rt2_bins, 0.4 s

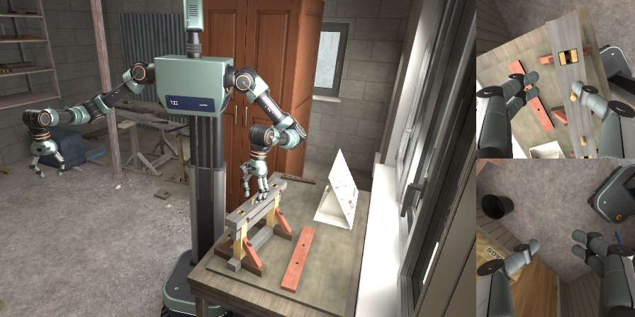R 451 -499 329, 0 0 -100, -67 74 0, 45, tips 0 -31 146, 12 30 147, -12 30 147. L 413 346 326, 16 -6 -99, -61 -79 -5, 45, tips 0 32 145, 12 -31 146, -12 -30 146. Base. Camera 1404 489 915, -90 -18 -40, -21 98 3

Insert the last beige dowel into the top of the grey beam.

0 128 128 128 128 128 128 165 128 128 128 128 128 128 128 128 128 94 116 124 124 146 168 163 128 128 128 128 128 128 128 128 128 128 128 128
